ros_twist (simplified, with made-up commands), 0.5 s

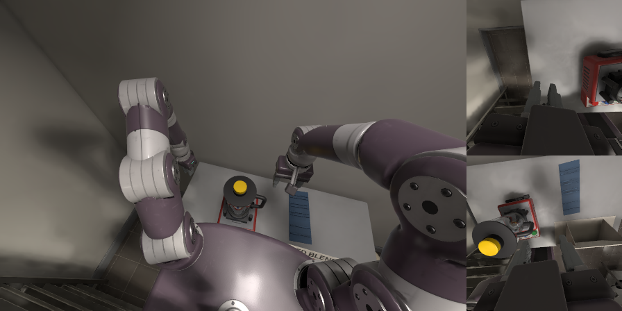R 319 -71 432, -1 1 -100, 9 -100 -1, 57. L 368 341 251, 0 0 -100, -24 -97 0, 17. Base. Camera 13 21 965, 57 16 -81, 28 -96 0

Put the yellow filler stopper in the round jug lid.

right_twist: {linear: {x: -0.001, y: -0.002, z: -0.001}, angular: {x: 0.00, y: 0.00, z: 0.00}}
right_gripper: {position: 0.057}
left_twist: {linear: {x: 0.000, y: 0.001, z: 0.000}, angular: {x: 0.00, y: 0.00, z: 0.00}}
left_gripper: {position: 0.017}
cmd_vel: {linear: {x: 0.000, y: 0.000}, angular: {z: 0.000}}
